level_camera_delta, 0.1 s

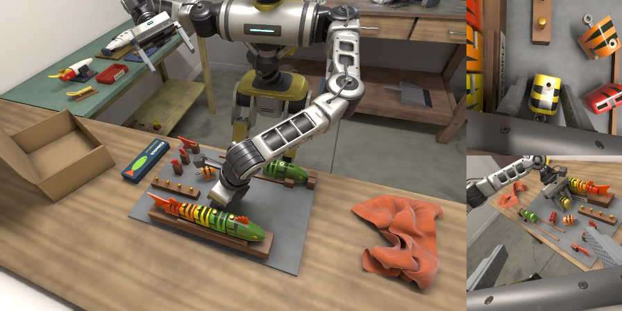R -192 311 674, 51 52 -69, -86 22 -47, 110. L -76 562 383, -35 91 21, 52 0 85, 48. Base. Camera 595, -5 72 69, 100 7 0

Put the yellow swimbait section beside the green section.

R500500500 L500500500500500500460
